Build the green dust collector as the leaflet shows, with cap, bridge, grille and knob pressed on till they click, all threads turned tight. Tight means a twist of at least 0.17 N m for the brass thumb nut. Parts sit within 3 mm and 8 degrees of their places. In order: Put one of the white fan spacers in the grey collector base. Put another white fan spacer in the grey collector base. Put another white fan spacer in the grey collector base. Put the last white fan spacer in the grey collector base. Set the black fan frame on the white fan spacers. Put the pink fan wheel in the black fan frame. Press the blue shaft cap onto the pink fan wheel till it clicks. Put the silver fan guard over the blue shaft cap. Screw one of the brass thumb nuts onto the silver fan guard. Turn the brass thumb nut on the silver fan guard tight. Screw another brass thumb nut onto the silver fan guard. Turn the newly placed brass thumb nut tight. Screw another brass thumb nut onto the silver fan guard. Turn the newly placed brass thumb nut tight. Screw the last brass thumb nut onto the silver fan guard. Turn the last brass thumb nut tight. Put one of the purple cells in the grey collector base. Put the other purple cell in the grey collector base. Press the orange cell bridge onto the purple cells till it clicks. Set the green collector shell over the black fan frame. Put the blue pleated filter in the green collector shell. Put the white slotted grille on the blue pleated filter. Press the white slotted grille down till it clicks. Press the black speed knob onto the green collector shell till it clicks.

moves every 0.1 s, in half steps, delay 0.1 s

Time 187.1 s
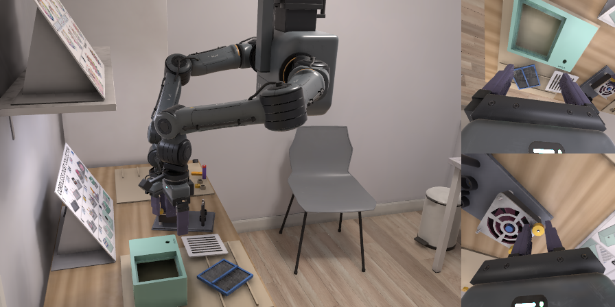C521 R442694595499600500449500414030e454576651 L468658512500600500459500591094e533565488

R500500500500434500500
R500500500500472500500
hold
hold
hold
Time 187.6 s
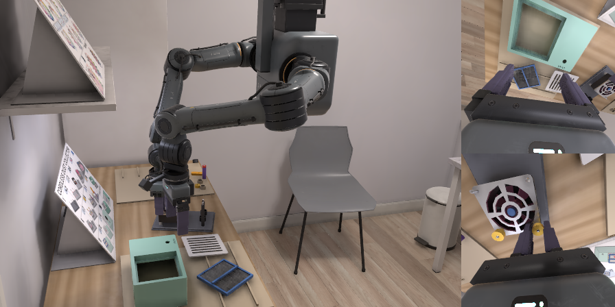C521 R442694594499600500499500400024e455571647 L468657512500600500458500591094e533565488

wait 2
R500500500500544500490
R500500500500586500500
R500500500500600500500
R500500500500602500500
R500500500500602500500
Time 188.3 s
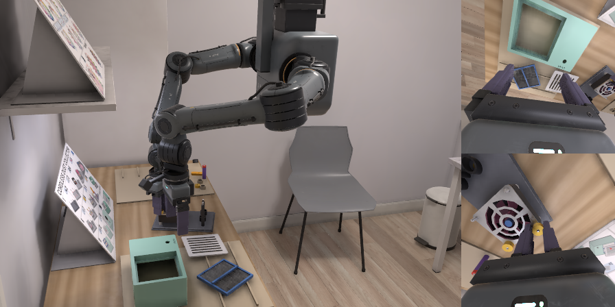C521 R442694594499600500450500414023e454576650 L468657512500600500459500591094e533565488

R500500500500602500500
R500500500498602501500
R500500500498602501500
R500500500500602500500
R502500499499600498500
